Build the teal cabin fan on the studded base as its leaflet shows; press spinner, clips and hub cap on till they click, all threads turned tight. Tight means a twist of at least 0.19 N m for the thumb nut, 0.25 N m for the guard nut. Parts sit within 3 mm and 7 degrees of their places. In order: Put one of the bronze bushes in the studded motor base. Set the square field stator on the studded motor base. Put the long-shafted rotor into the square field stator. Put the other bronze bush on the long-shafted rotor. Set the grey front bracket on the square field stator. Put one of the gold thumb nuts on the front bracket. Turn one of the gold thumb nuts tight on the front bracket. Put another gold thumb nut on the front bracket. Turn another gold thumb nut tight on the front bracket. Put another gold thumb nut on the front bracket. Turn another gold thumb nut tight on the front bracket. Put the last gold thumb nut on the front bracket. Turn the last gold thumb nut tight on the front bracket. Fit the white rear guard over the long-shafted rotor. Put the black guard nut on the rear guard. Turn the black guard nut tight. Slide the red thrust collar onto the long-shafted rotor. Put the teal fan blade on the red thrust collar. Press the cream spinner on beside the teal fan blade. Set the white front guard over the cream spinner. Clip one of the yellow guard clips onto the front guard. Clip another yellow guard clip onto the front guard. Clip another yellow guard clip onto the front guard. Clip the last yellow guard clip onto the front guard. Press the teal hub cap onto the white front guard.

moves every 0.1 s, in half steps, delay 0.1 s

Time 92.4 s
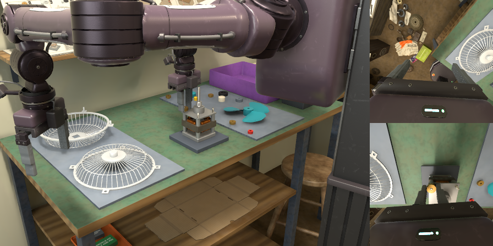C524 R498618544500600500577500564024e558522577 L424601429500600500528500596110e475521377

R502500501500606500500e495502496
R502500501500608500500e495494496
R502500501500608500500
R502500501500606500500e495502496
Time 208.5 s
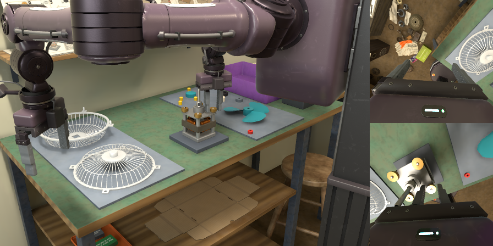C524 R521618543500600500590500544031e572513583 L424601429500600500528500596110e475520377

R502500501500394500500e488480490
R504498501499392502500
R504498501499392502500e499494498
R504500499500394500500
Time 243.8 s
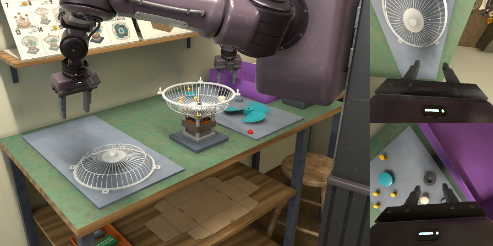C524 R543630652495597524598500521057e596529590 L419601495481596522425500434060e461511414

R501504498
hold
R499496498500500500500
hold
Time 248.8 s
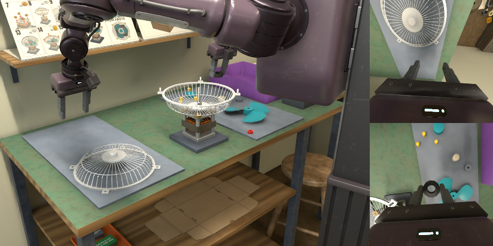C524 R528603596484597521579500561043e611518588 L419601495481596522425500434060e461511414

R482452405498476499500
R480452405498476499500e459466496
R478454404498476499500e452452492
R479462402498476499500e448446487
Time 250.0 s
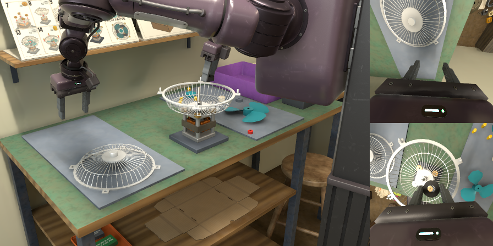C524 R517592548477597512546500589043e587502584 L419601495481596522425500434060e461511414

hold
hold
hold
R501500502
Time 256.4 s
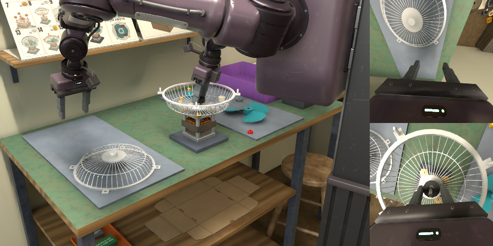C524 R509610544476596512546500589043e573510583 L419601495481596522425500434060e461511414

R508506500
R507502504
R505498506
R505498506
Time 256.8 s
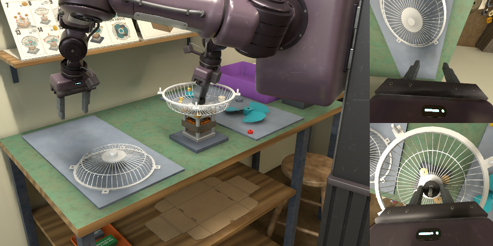C524 R509611544476596511546501589043e573510583 L419601495481596522425500434060e461511414

R502498507
hold
R500498506
hold
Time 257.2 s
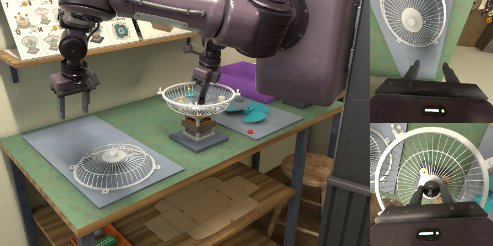C524 R509611544477597511546501589043e573510583 L419601495481596522425500434060e461511414

R498498506
R499500504
R499498504
R499498504
hold
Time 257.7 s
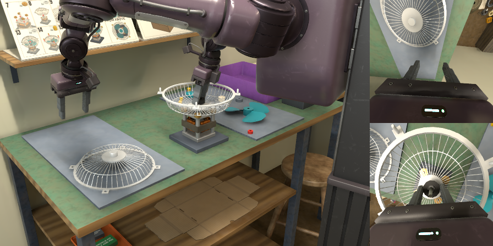C524 R509611544477597511546500589043e573510583 L419601495481596522425500434060e461511414

hold
R501500502
R501502502
R504506501
R504508501
R501504502
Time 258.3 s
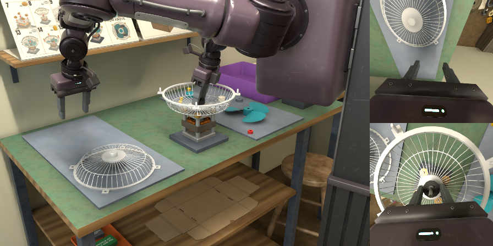C524 R509612544477597511546500589043e572511583 L419601495481596522425500434060e461511414

hold
hold
R501502502500500500510
R501502502500500500508
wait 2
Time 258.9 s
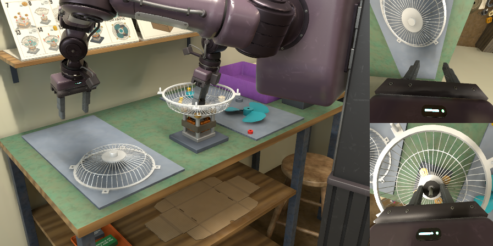C524 R509612544477597512546500589043e572511583 L419601495481596522425500434060e461511414

hold
hold
hold
R504496499496500493500
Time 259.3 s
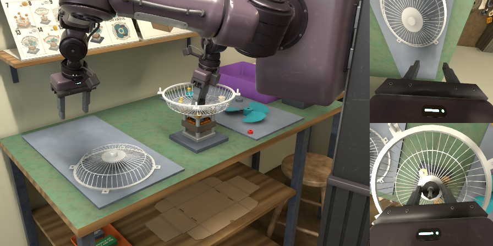C524 R509612545477597512546500589051e572511583 L419601495481596522425500434060e461511414

R504496499492500485500
R502496499489500480500
R502498499488500478500
R502496499490500478500
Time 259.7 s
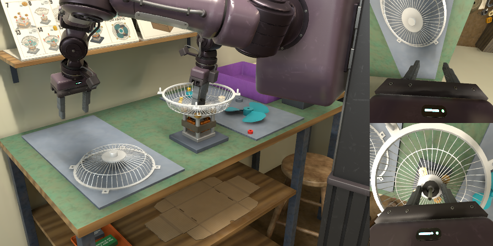C524 R509612544487599506546501589051e570511582 L419601495481596522425500434060e461511414

R503496497491500481500
R505496497
R504498499499500498500
hold
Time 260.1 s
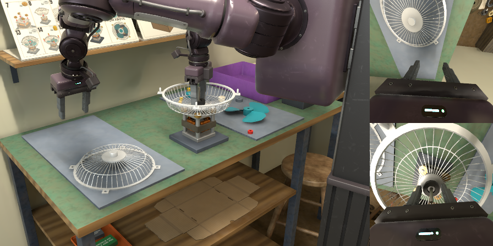C524 R509611544500600500546500589051e567511580 L419601495481596522425500434060e461511414

hold
hold
hold
R502500501500460500500e493486494
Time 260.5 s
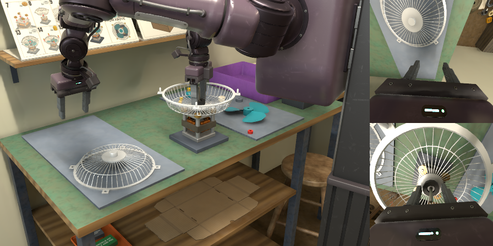C524 R509611544500600500546500589051e567511580 L419601495481596522425500434060e461511414

R502500501500418500500
R502498499499406502500
R502498499499408502500
R502498501500406500500e489478486
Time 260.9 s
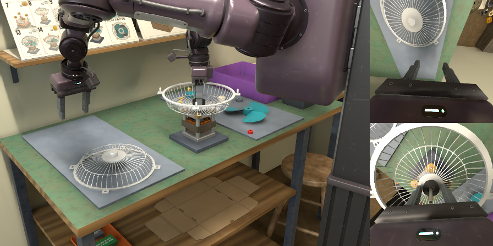C524 R509611544500600500490500599051e566508579 L419601495481596522425500434060e461511414

R502498501500406500500
R502498501499408502500
R504498499499406502500
R504498499500406500500e495498496
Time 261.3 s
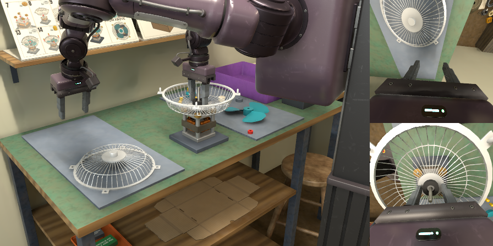C524 R509611544500600500426500568051e565503577 L419601495481596522425500434060e461511414

R502500501500406500500
R502500501500406500500e494502498
R502498501499406502500
R502498501499406502500e495494494
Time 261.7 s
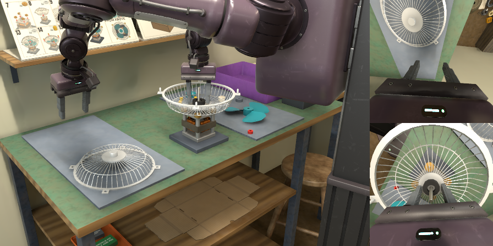C524 R509611544501600500400501501051e564502576 L419601495481596522425500434060e461511414

R502498499500414500500
R504500499500448500500
R502500501500482500500
hold
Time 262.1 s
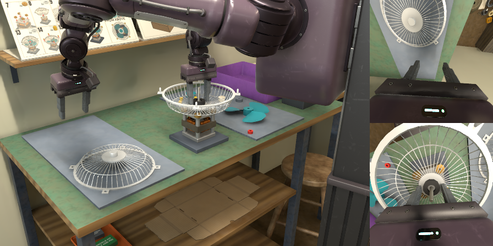C524 R509611544500600500412500452051e564500575 L419601495481596522425500434060e461511414

R502498499500500500460
R504498499500502500460
R504498499500502500460
hold
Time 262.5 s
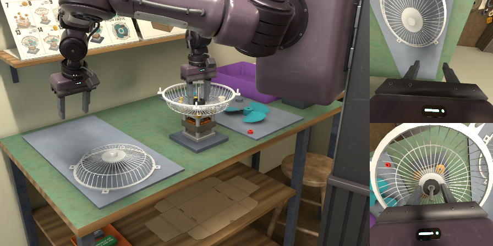C524 R509611544501600500412501453051e563500575 L419601495481596522425500434060e461511414

R502500501500500500460
R502500501500500500490
R502500501500506500490
R502500501500546500490
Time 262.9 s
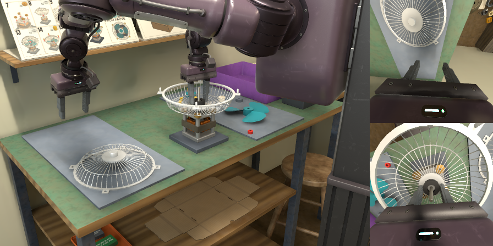C524 R509611544501600500412500453042e563500575 L419601495481596522425500434060e461511414

R502500501500588500500
R502500501500604500500
R502500501500608500500
R502500501500608500500
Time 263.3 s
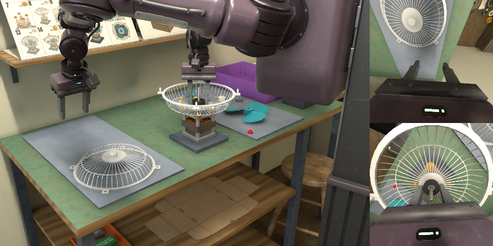C524 R509611544500600500401500516042e565504577 L419601495481596522425500434060e461511414

R502500501501608498500e498520506
R500500500501608498500
R500500500500608500500
R499500502500608500500
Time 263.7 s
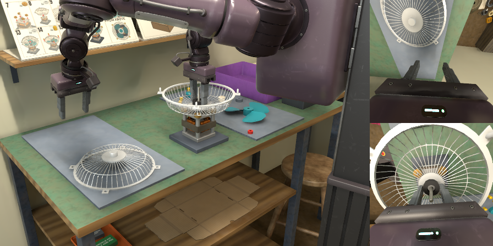C524 R510611544500600500446500584042e566509579 L419601495481596522425500434060e461511414

R499500502500608500500
R499500502500608500500e501518504
R499500502500608500500
R499500502500608500500e503514505
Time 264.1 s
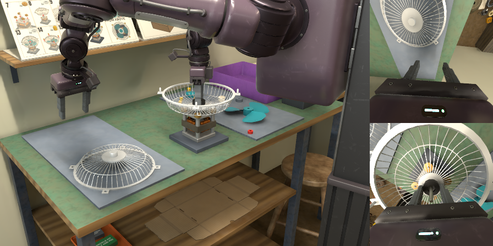C524 R510611544500600500526500597042e567514581 L419601495481596522425500434060e461511414

R499500504499608502500e497498497
R499500504500608500500
R499500504500608500500e498500499
R501500504502608501500e500494500
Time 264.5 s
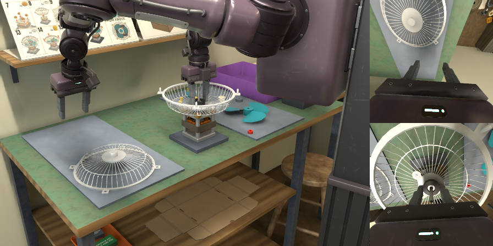C524 R510611544501600499589500546042e567515581 L419601495481596522425500434060e461511414

R501500504502608501500
R501500504502608501500e498502499
R501500504502608501500e495492496
R501500504502608501500
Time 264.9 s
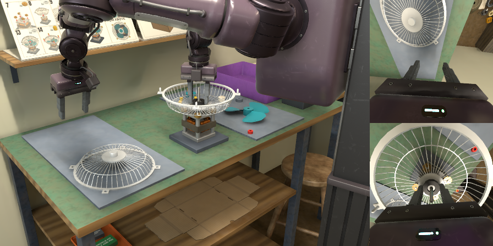C524 R509612544500600500594500465042e567515582 L419601495481596522425500434060e461511414

R503500505501608498500e493498496
R503500505501608498500e493496496
R503500503501608498500e496502499
R503498503500608500500e497496497
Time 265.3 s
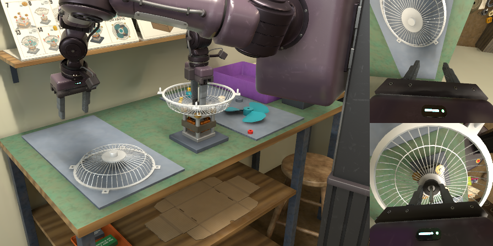C524 R509612544500600500537500407042e567515581 L419601495481596522425500434060e461511414

R503498503500608500500
R503498503500608500500e499512502
R503498503500600500500
R503498503500560500500
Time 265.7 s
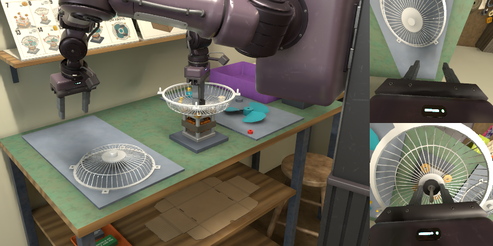C524 R509612544500600500457500410042e567516582 L419601495481596522425500434060e461511414

R504498501500520500500
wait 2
R504498501500500500510
R504498501500500500509
hold
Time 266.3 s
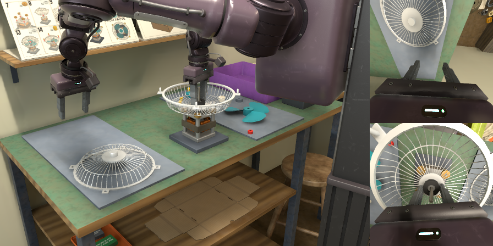C524 R509612544500600500441500419042e568518582 L419601495481596522425500434060e461511414

hold
hold
hold
R502500501500492500500
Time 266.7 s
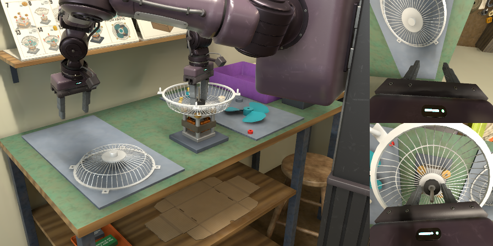C524 R509612544500600500442500419051e568518582 L419601495481596522425500434060e461511414

R500500500500454500500
R502498499500414500500e493482494
R502498499500396500500
R502498499500392500500
